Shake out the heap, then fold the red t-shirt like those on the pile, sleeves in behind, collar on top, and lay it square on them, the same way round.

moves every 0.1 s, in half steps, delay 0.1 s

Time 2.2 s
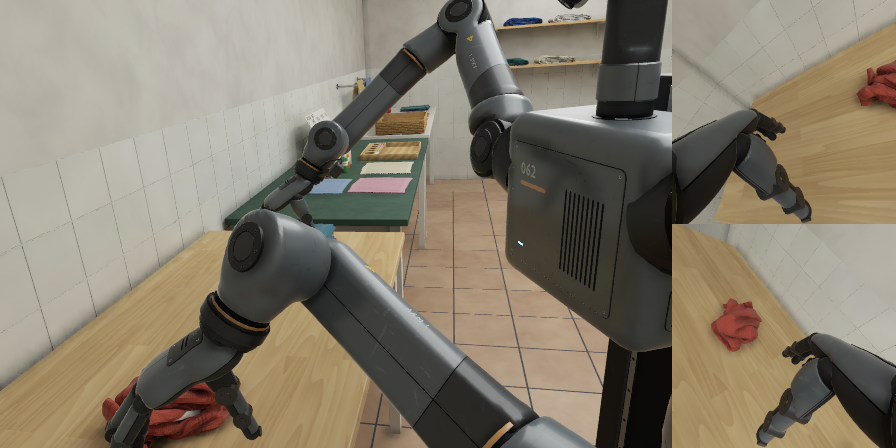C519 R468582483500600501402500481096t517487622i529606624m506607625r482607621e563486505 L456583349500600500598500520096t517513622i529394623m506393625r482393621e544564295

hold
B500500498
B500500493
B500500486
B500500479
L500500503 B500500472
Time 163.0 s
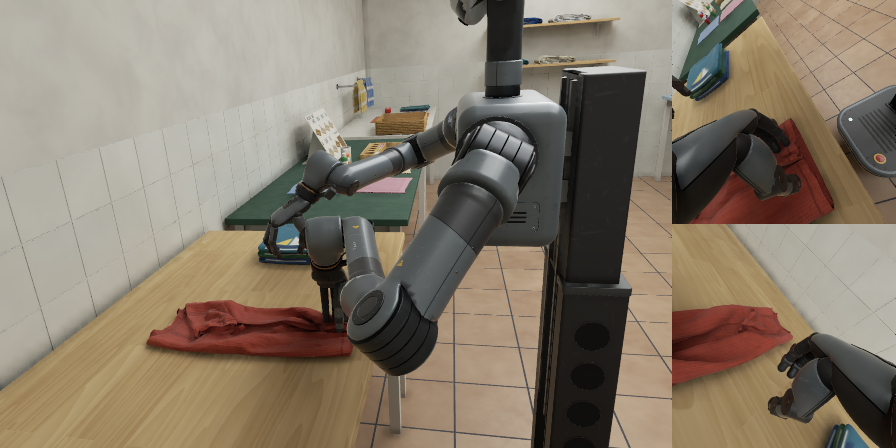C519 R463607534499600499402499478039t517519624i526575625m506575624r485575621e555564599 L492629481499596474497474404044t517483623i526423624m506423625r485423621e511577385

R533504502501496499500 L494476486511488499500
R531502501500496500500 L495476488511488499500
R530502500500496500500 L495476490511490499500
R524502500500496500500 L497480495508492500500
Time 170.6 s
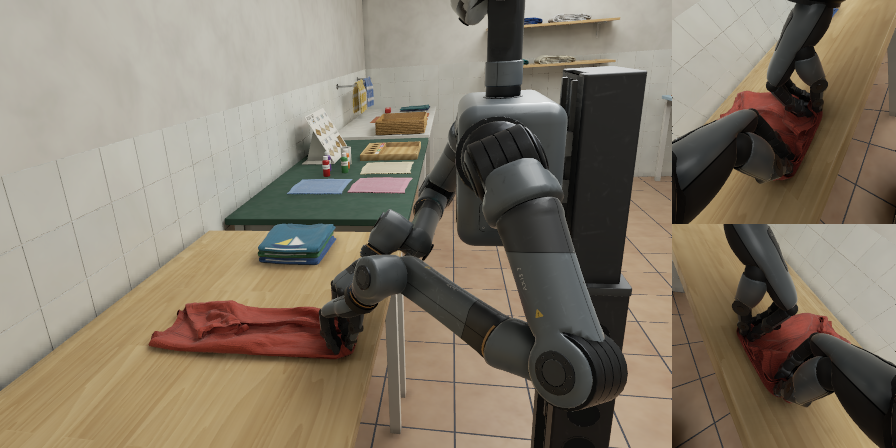C519 R498636495496600499405496468000t517540624i524555624m506554625r487548621e565590584 L495635469498600503572503431000t514461624i524451624m506447625r487452621e568593381

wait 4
R499496504 L497492500
R496484504 L493480502
R492474503 L490472502
R492470503 L492470500
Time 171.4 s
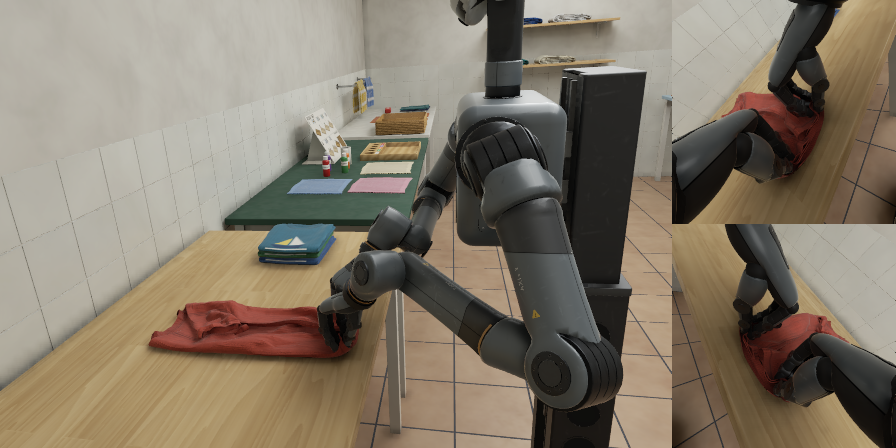C519 R498634495496600499405496469000t517540624i524555624m506554626r487547621e564590584 L494632469498600502572503431000t514461624i524451624m506447626r487453621e567593381

R493470502 L493470502e495508509
R494472500 L493470502e531532549
R496482502 L494482500e540532554
hold
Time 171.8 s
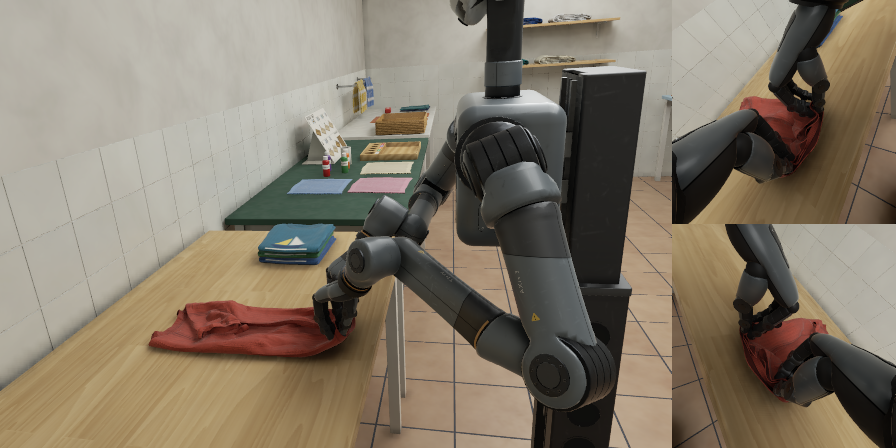C519 R496627496497600499405496469000t517540624i524555624m506554626r487547621e562588585 L492626470498600503572503431000t514461624i524451624m506447626r487453621e570598388

R500500500 L500500500
hold
hold
hold
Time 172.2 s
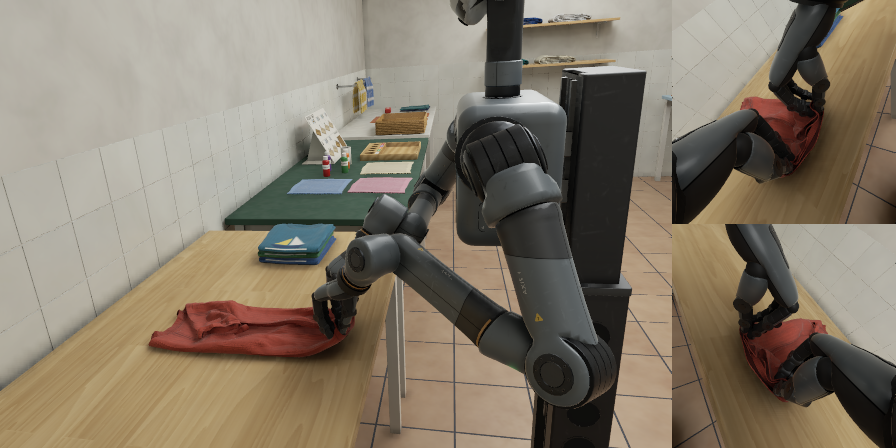C519 R496627495497600499405496469000t517540624i524555624m506554626r487547621e562588585 L492626470498600502572503431000t514461624i524451624m506447626r487453621e570598389

hold
R496492502 L495490503500500503500e533524556
R493482502 L490480502e558542613
R489470506 L486472501500498500500e547538630
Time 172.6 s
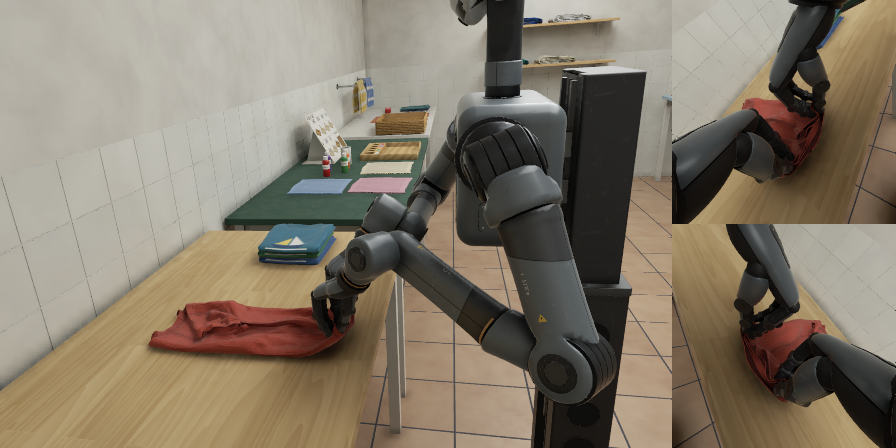C519 R496626496497600499405496469000t517540624i524555624m506554626r487547621e561588585 L491625470497600503572504431000t514460624i524451624m506447626r487453621e573600393

R483464507 L482466502e521526621
R479462505 L479464503e494518594
R479464505500502500500 L476464503e474516560
R479466505 L476464503499498499500
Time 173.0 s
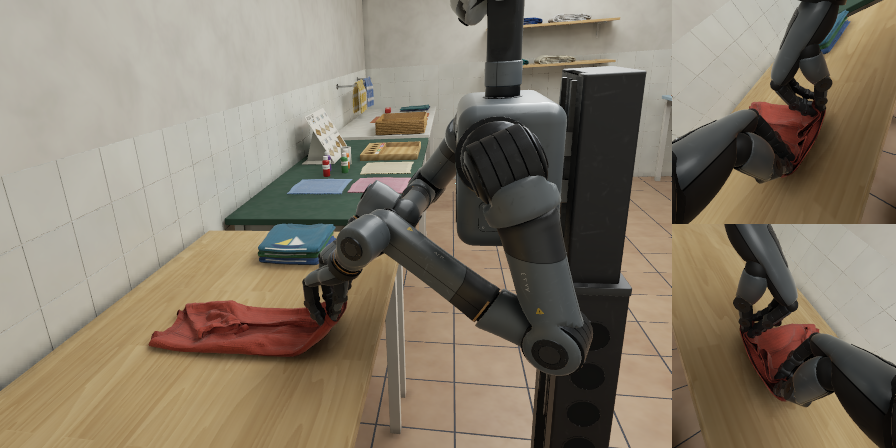C519 R492619497497600499405496469000t517540624i524555624m506554626r487547621e558586585 L487618470497600503573504431000t514460624i524451624m506447626r487453621e579607418

R478466507 L476466503e451512507
R476466506 L475468504e444508485
R476468506 L475468504e439506475
R475470507 L473468503e438506474
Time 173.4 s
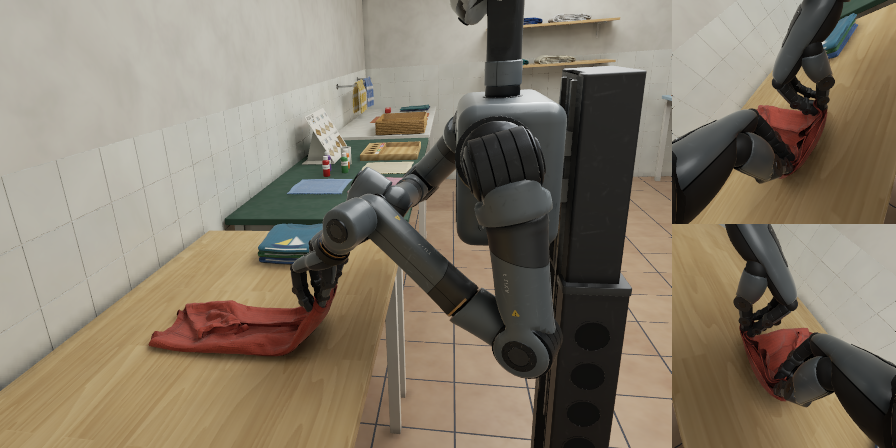C519 R487611498497600499405496470000t517540624i524555624m506554626r487547621e553584585 L482610471498600502573503432000t514460624i524451624m506447626r487453621e569609421

R475470507 L473470503501500501500e439502472
R474470509500500503500 L472470504e442498475
R471470509 L472470504501500501500e447498490
R471472509500500503500 L469470505503500503500
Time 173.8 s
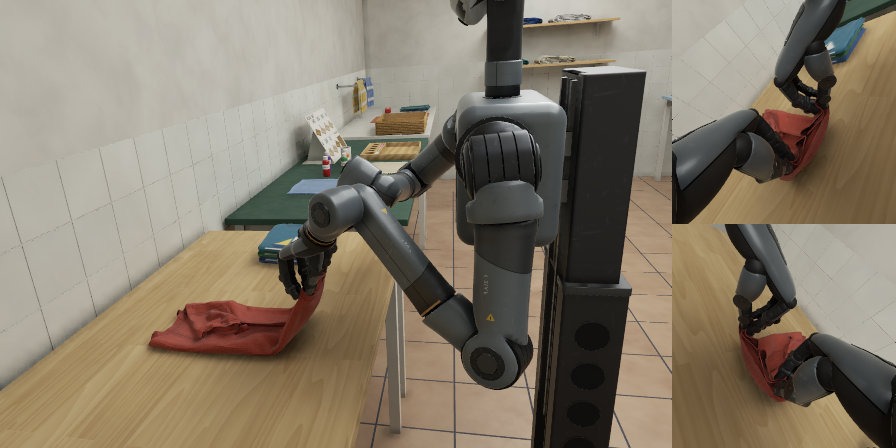C519 R481605500496600499405495470000t517540624i524555624m506554626r487547621e549581586 L476603472497600503573504432000t514460624i524451624m506447626r487453621e555609415

R471472509497500503500 L469472505
R468474509e483482504 L468474506500500503500e453494501
R468476509500500503500 L466476505500500503500e454492497
R468478509500500503500 L465478503503500503500e459492501
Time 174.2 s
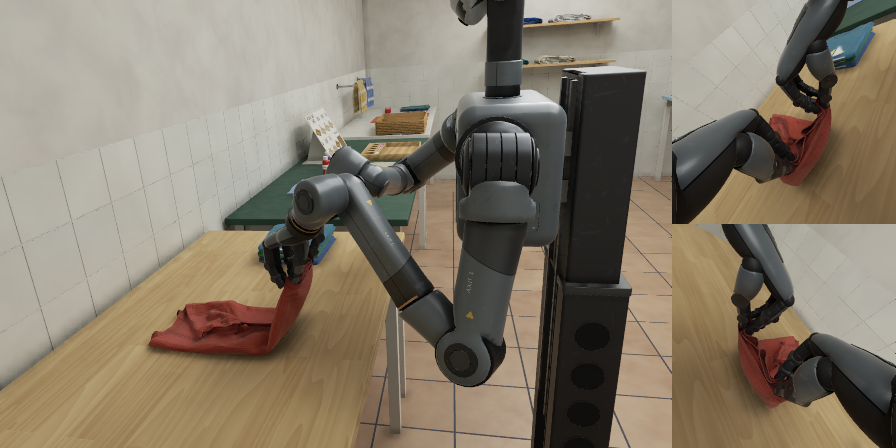C519 R474599502494600498405494470000t517540624i524555624m506554626r487547621e546578586 L469597473495600504573506432000t514460624i524451624m506447626r487453621e545609417

R467480510500500503500 L466480505e459490495
R465482509499500504500 L465482506503500503500e460490497
R465482509 L463484505
R467486510 L463486505502500504500
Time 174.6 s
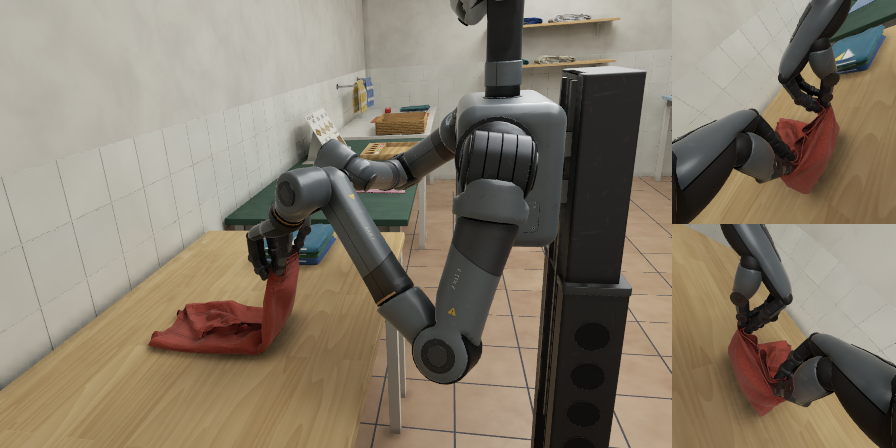C519 R467594504492600497405491470000t517540624i524555624m506554626r487547621e542575586 L461593475494600506573508432000t514460624i524451624m506447626r487453621e536607416

R467488510500500503500 L466488505
R474492509 L473490503
R482494505499500501500 L482492502501500501500
R490496502499500501500 L490496502
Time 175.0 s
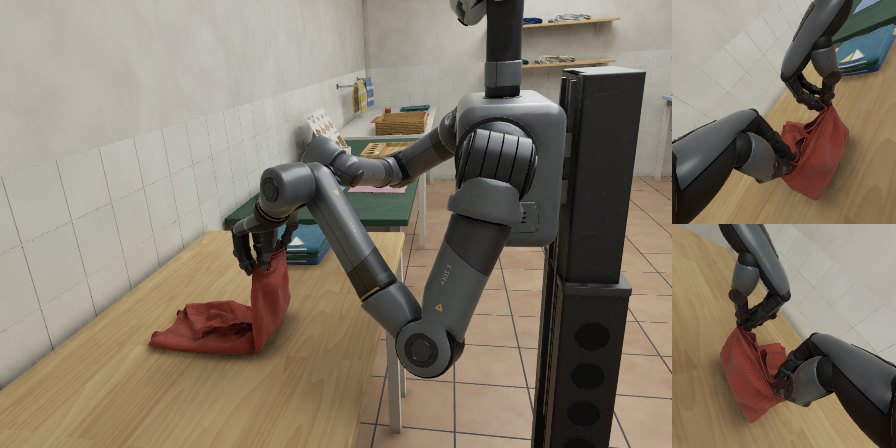C519 R461592506491600497405490470000t517540624i524555624m506554626r487547621e540573585 L454591476493600506573510432000t514460624i524451624m506447626r487453621e529605418

hold
hold
hold
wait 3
B504500500
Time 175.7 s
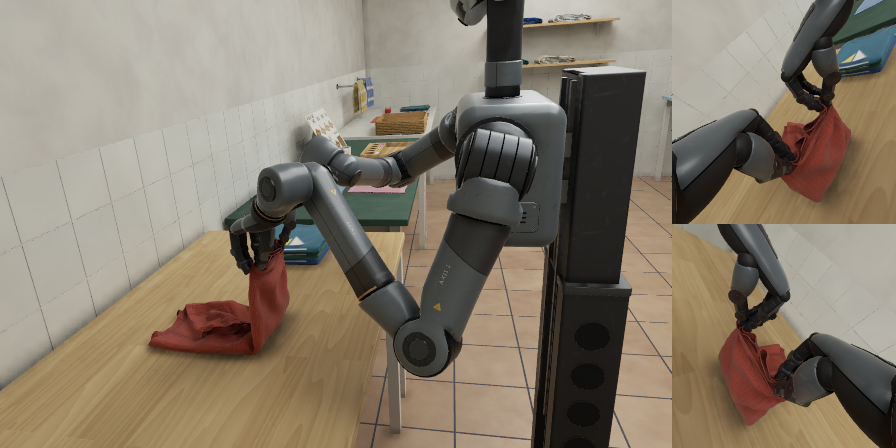C519 R460592506490599497405489470000t517540624i524555624m506554626r487547621e539573585 L454590476492599507573510433000t514460624i524451624m506447626r487453621e528605418

B516500500
B532500500
B545500499
B551500499
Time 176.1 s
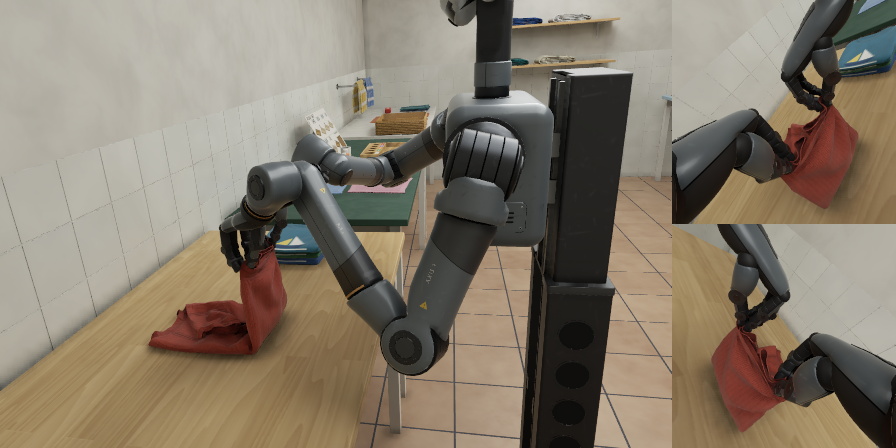C519 R452591508489599497405489470000t517540624i524555624m506554626r487547621e533573587 L446590478492599507573511433000t514460624i524451624m506447626r487453621e522605420

B549500499
B540500499
B526500499
B511500500
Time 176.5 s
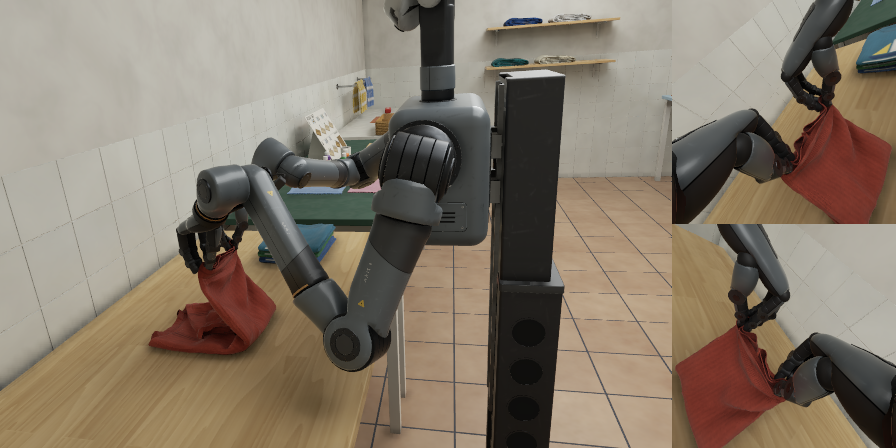C519 R431593513491599497405490470000t517540624i524555624m506554626r487547621e513573592 L425591483493600507573510432000t514460624i524451624m506447626r487453621e502605425

hold
hold
hold
hold
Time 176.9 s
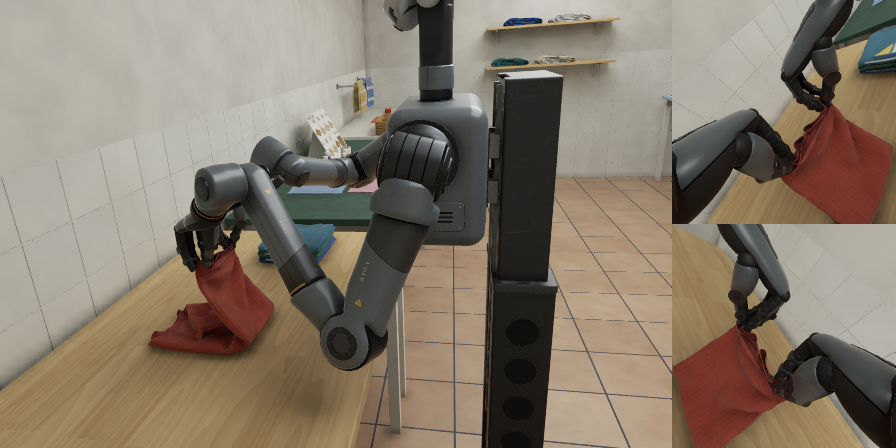C519 R431592513490599497405489470000t517540624i524555624m506554626r487547621e510573592 L425590483492599507573510432000t514460624i524451624m506447626r487453621e499605425

hold
hold
hold
hold
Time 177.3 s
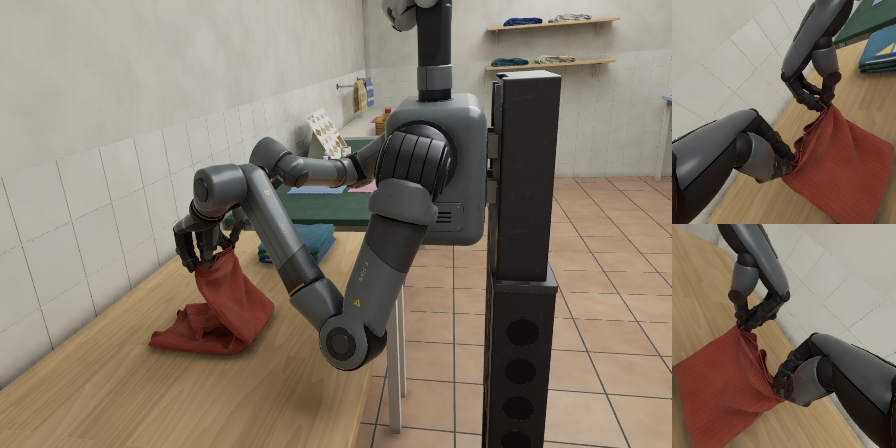C519 R430592513490599497405490470000t517540624i524555624m506554626r487547621e510573592 L424591483493599507573510432000t514460624i524451624m506447626r487453621e499605425

hold
hold
R492504500 L492504500
R483506501500502500500 L482508502500498500500
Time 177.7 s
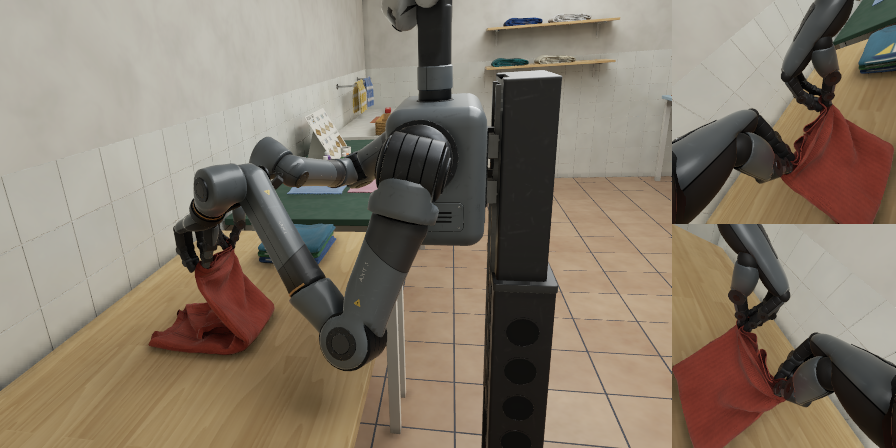C519 R430592513490599497405489470000t517540624i524555624m506554626r487547621e510573592 L424591483492599507573510432000t514460624i524451624m506447626r487453621e499605425

R473512503 L472512504500496500500
R468518506500504500500 L468516506500496500500
R468520506500504500500 L466520505500496500500
R468518506500504500500 L468520506500496500500
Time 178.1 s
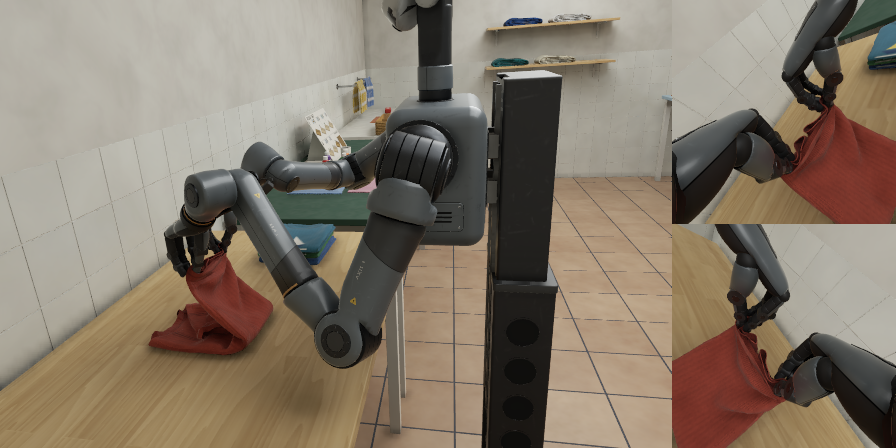C519 R424595514490599497404490473000t517540624i524555624m506554626r487547621e509574590 L418594484493600507575510434000t514460624i524451624m506447626r487453621e497604426

R469520505 L469520505500496500500
R469522505500504500500 L469522505500496500500
R471522506 L471524506500496500500
R472524507500502500500 L471524506
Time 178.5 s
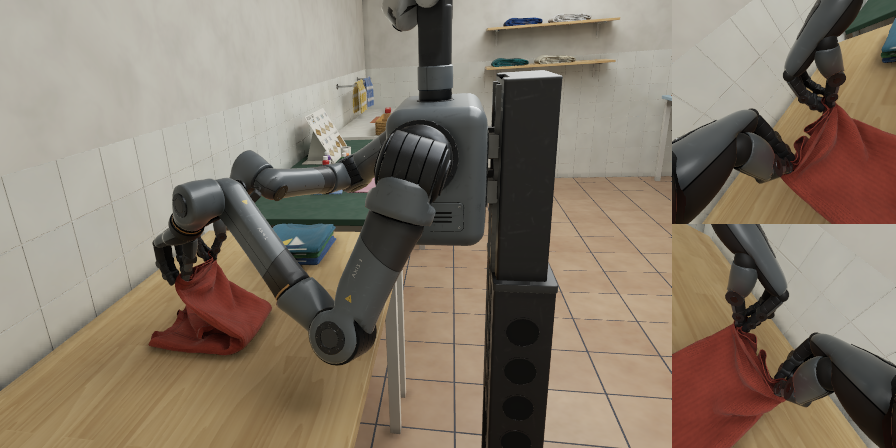C519 R418600515491600497404490475000t517540624i524555624m506554626r487547621e507574588 L411598485493600506577509436000t514460624i524451624m506447626r487453621e495603427

R473526506501502501500 L472526504500498503500
R475528504 L475528504500496503500
R475528504500502500500 L475530504
R476530506500504500500 L476530506500498500500
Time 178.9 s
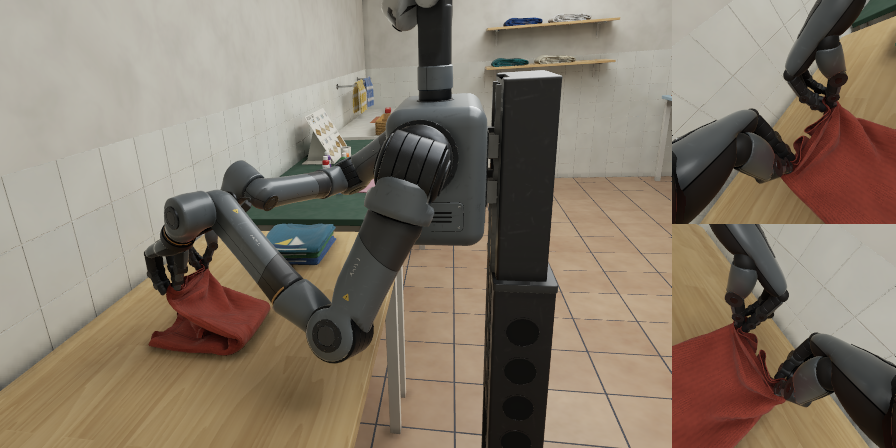C519 R412606517490600498403490476000t517540624i524555624m506554626r487547621e505575585 L405604486492599506578510438000t514460624i524451624m506447626r487453621e494603428

R476530506 L478532504500498500500
R479532505499502501500 L478532504
R480532504499502501500 L479530503500498500500
R483534504500504500500 L480532504500496500500
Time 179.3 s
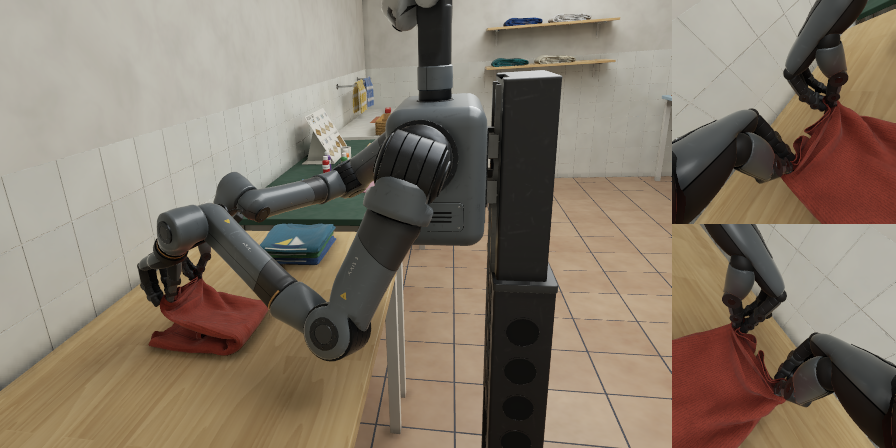C519 R407612518490599497403490478000t517540624i524555624m506554626r487547621e504577583 L400611487492600506579510439000t514460624i524451624m506447626r487453621e493602429

R483532504 L483534504
R483532504500502500500 L485534502500496503500
R485532502500502500500 L485532502
R487530502500504500500e497504492 L487530502500498500500
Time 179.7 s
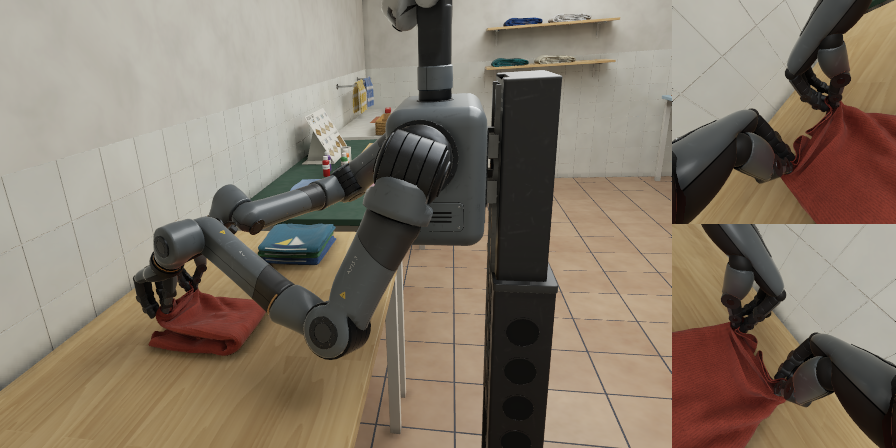C519 R403620519491600498402490480000t517540624i524555624m506554626r487547621e503579580 L396619488492599506580510441000t514460624i524451624m506447626r487453621e493602430

R490524502 L490524502500498500500
R493518502 L493520502500498500500
L497510500
hold
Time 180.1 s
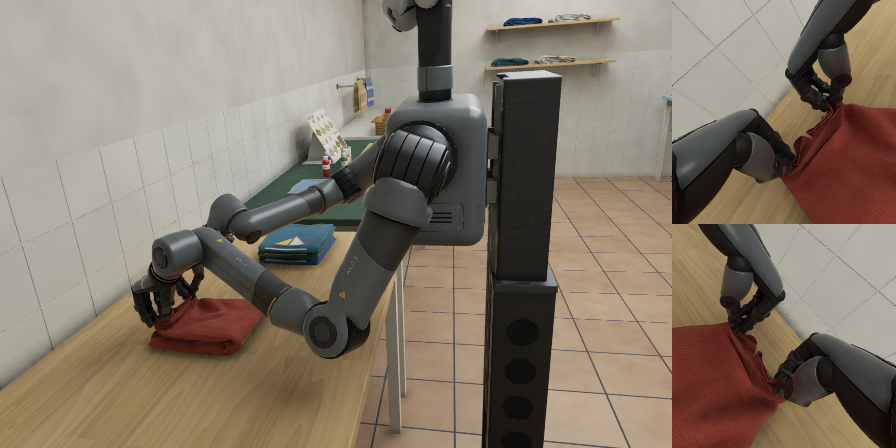C519 R401625519491600498402491482000t517540624i524555624m506554626r487547621e502580578 L394624489492600506581510442000t514460624i524451624m506447626r487453621e492602431

R501500501
hold
hold
hold
hold
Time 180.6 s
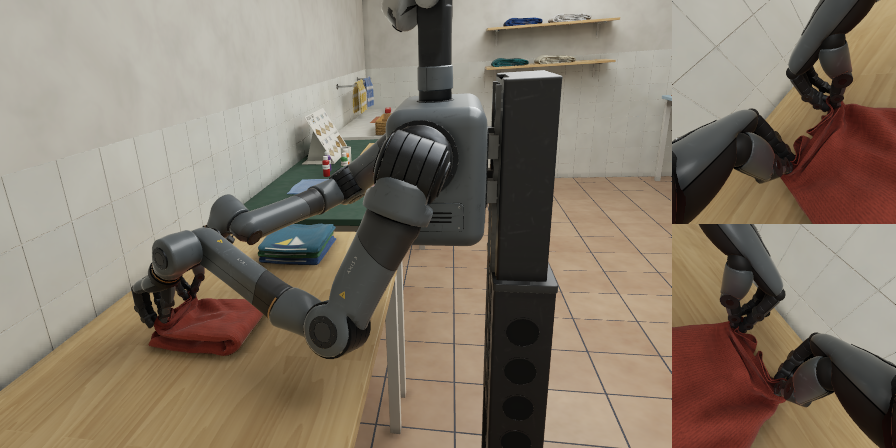C519 R401625519491600498402490482000t517540624i524555624m506554626r487547621e503580578 L394624488492599506581510442000t514460624i524451624m506447626r487453621e493602431

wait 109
R500508500501502499500 L500508500499498499500
R500516500501504496500 L501516499497496495500e497496495
R500520500500502494500 L501520499497496495500e494496495
R501520501500502494500 L500520500497498495500
R501520501502504494500 L500520500497498495500
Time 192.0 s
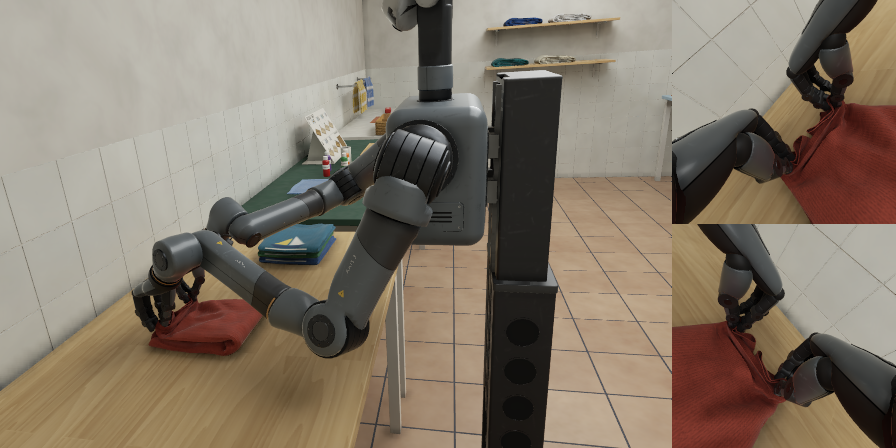C519 R401627519493600498402493483000t517540624i524555624m506554626r487547621e502580577 L394626488494600504582507444000t514460624i524451624m506447626r487453621e492602430

R501518501502504494500 L501518501496498496500
R501510501 L501512499
Rt505535481 L500504500500498500500
hold
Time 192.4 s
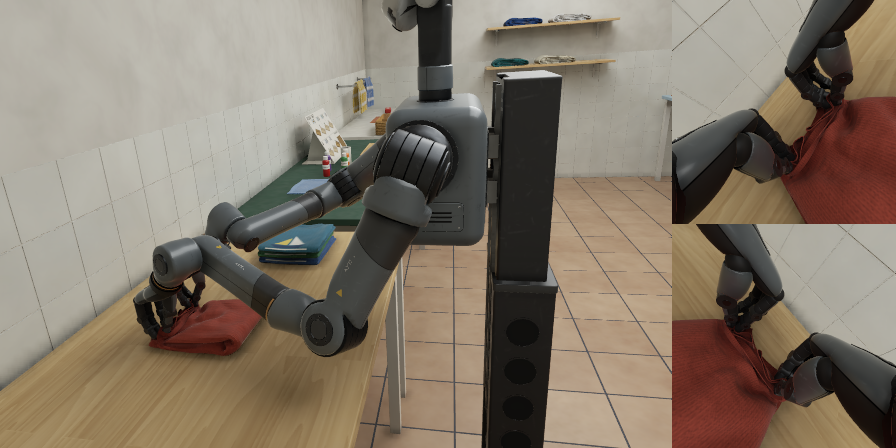C519 R401631519497600499401497486000t517540624i524555624m506554626r487547621e502581575 L395630488497600502583503444000t514460624i524451624m506447626r487453621e491602431

L501500499500500500500
R500502500
hold
L500500500
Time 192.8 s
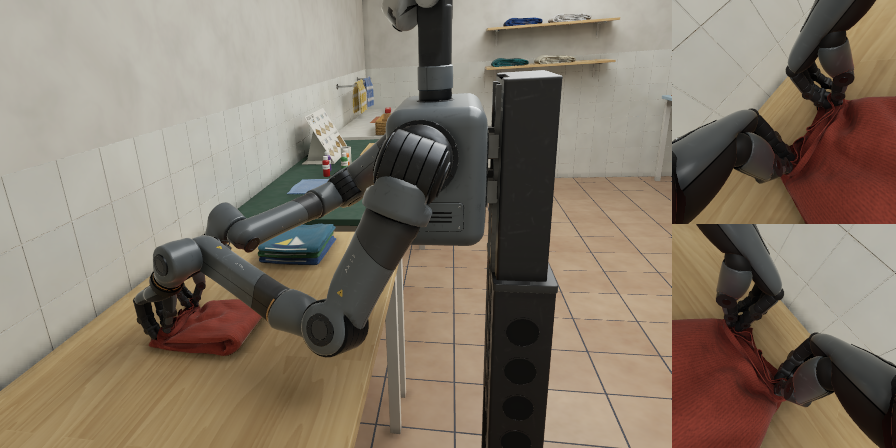C519 R401631519497600499401497486000t517540624i524555624m506554626r487547621e502581575 L395630488497600502583503445000t514460624i524451624m506447626r487453621e492602431

Ri498480491m500486493
R499500501t503526487i499486494m500491495r500504501 L497500500t506473487i499514493m500508495r500496500
R496500502t501506496i500499498m500502498r499508500 L496500502t504493496i500498499m500497498r499486501
R494500500t500490500i501509500m500511499r498520502 L493500502t503509500i501486501m500488500r499484500
R494500500t500486500i501511500m500512499r499515501 L493500502t503514500i502484500m500488499r499490500
R494500500t499485501i501511501m500511500r499510500 L494500500t502515501i502484499m500490500r499492499
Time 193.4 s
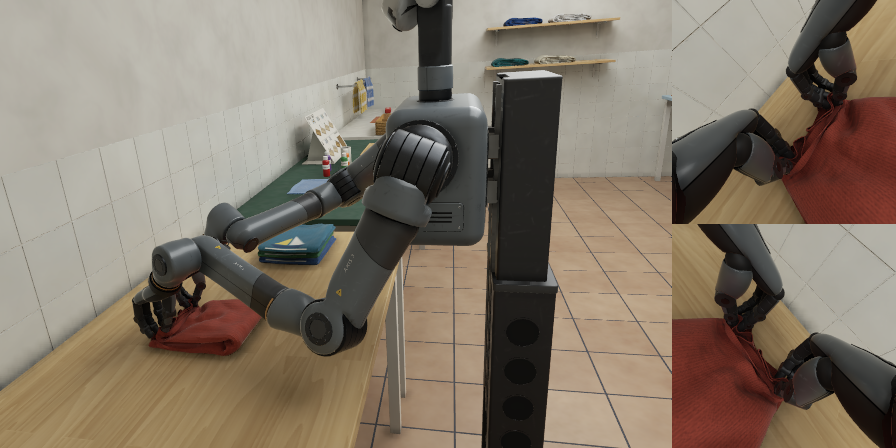C519 R401631520497600499401497486001t517540622i524557624m506558624r487556621e501581575 L394630488497600502583503445000t515460622i524446625m506442625r486441622e491601431

R494498500t499492501i500505501m500504501 L496500502t500508501i501493500m500496500
R494498500t500498500i500501500r500501499 L496498502t500502500i500499500m500499500
R494498500t500501500i500499500m500499500 L496498502r500499500
R496500502 L497500500t500499500m500501500
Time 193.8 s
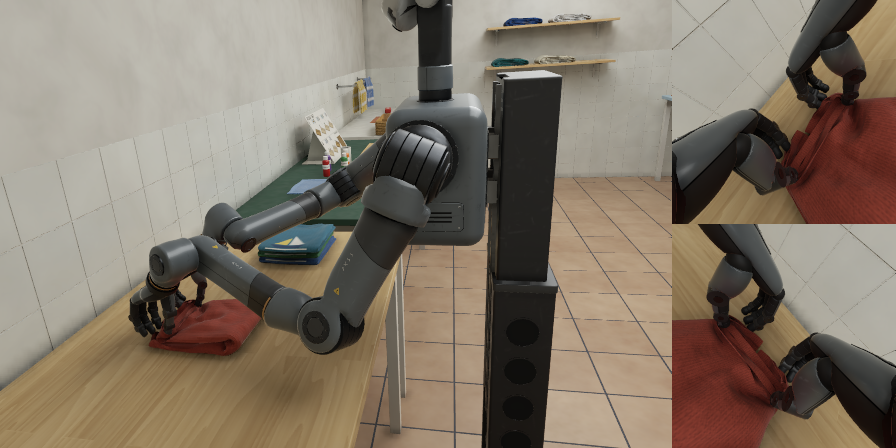C519 R400631520497600499401497486025t517526624i525567625m506567625r486566621e500580574 L392630489497600502583503445025t517474624i525432625m506433625r486434621e490601432

hold
hold
hold
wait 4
R497494500 L499494501
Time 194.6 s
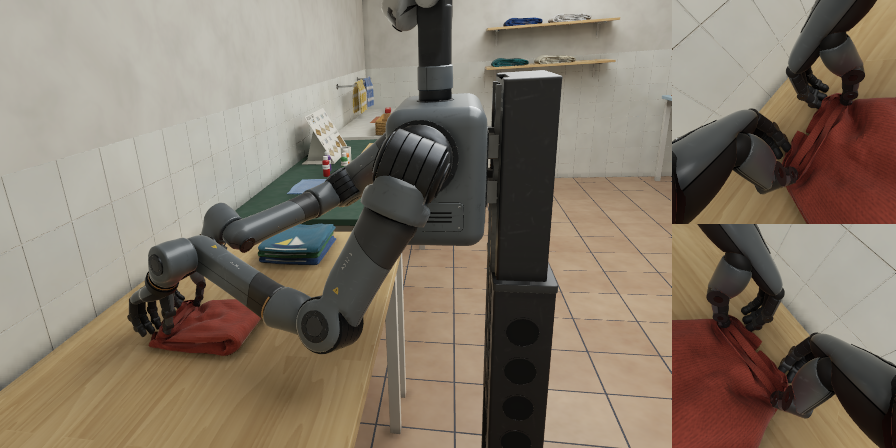C519 R399631520497600499401497485023t517527623i525566625m506566624r486566621e500580574 L392630489497600502583503445022t517473624i525434624m506434625r486434621e490601432

R496488502 L496488502
R494480500 L493482502
R494476500t500497500i500503500m500503500r500503500 L494478500t500503500i500497500m500497500r500497500
R496476502499502499500t500491500i501509500m500509500r499509500 L494474500501498499500t500509500i501491500m500491500r499491500
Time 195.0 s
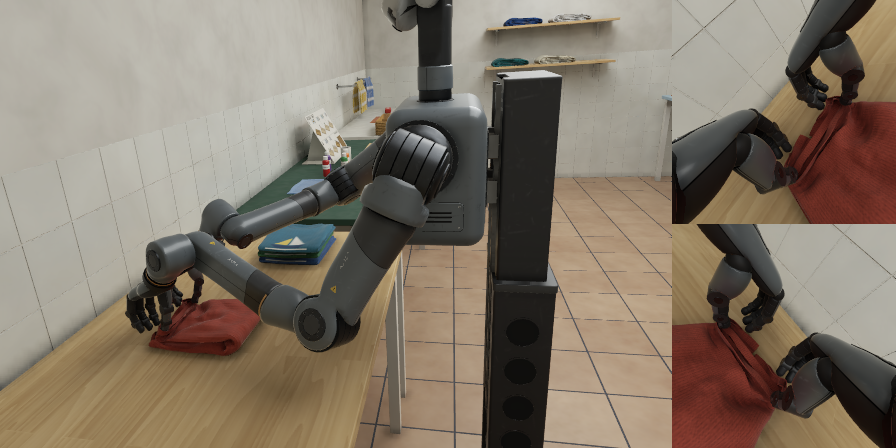C519 R398628520496600499401496485023t517527623i525566625m506566624r486566621e499579574 L391627489497600502583503445023t517473624i525434624m506434625r486434621e488600432

R499476501497506497500t500486500i501514500m500514500r499514500 L497474500501494496500t500514500i501486500m500486500r499488500
R500474503494512495500t500487500i501512500m500512500r499512500 L499474499502488491500t500513500i501488500m500487500r499488500
R502474504492516491500t500492500 L499474499504484490500r499492500e484490499
R502476504491518489500m500503500 L499476499505482488500e481486488
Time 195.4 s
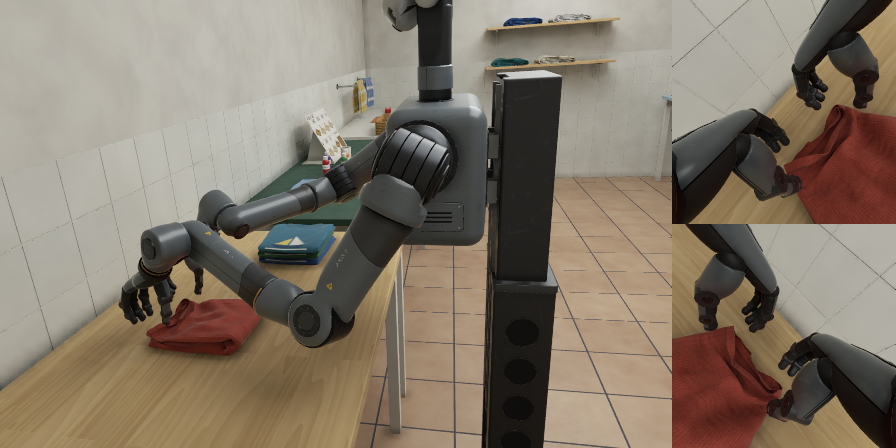C519 R398623521500600496400499492050t517514624i527580625m506580625r484580621e499578574 L391622489502600504587500450050t517487624i527420625m506420625r484420621e486599433

R502480504491516492500r500501500 L500480497505484488500e484488494
R504484504493512493500 L501484496504486490500
R504488504496510496500 L501488499502490494500
R503494503497506497500 L500492500
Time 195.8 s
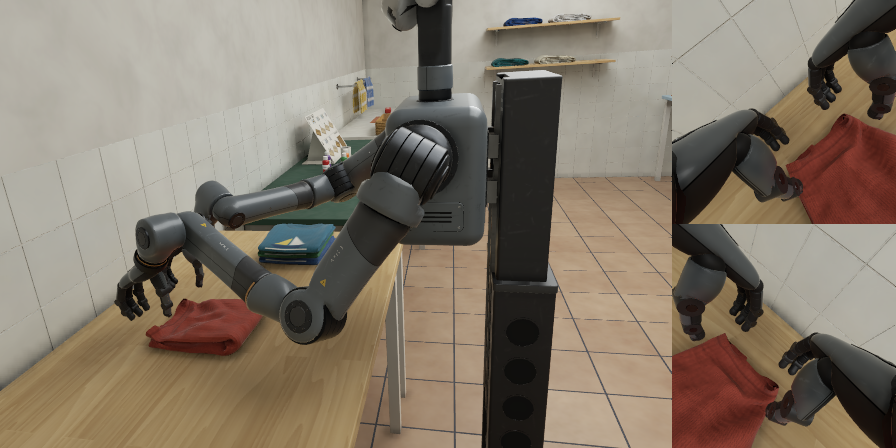C519 R399619521505599490400505503054t517511624i527581625m506582625r484582621e498577574 L391618488509599507592495461054t517489624i527419625m506418625r484418621e483596433

hold
hold
hold
R499506499t500503500i500497500m500497500r500497500 L499506501501500499500t500496500i500503500m500503500r500503500
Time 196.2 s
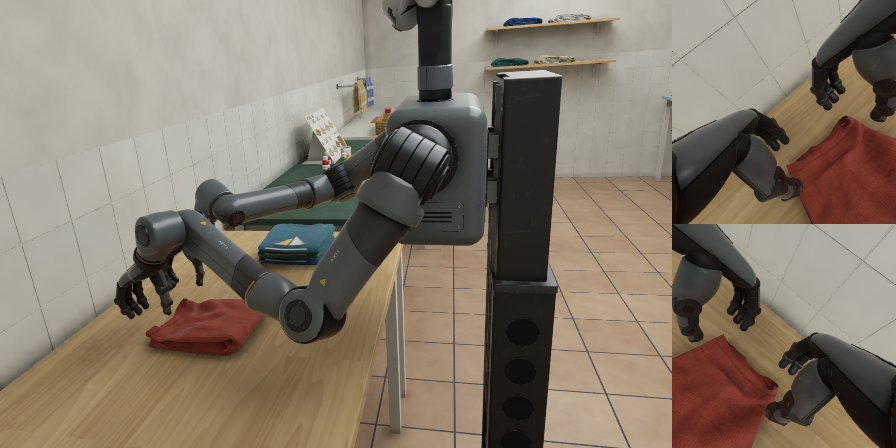C519 R399618521505599489400506504054t517511624i527581625m506582625r484582621e498577574 L391617488509599508592495461054t517489624i527419625m506418625r484418621e483596433

R496514496500498500500t500504500i500498500m500499500 L496514502t500495500i500502500m500501500r500504500
R493522493500496500500t501514499i499493500m500496500r500497500 L495522503501502499500t500487499i499507500m500504500
R491528495497496500500t500502500i500499500m500499500 L493528505500504500500t500499500i500501500m500501500
R494530495t501509499i500494499m500496499 L495532503501504501500t500492499i500506499m500504499
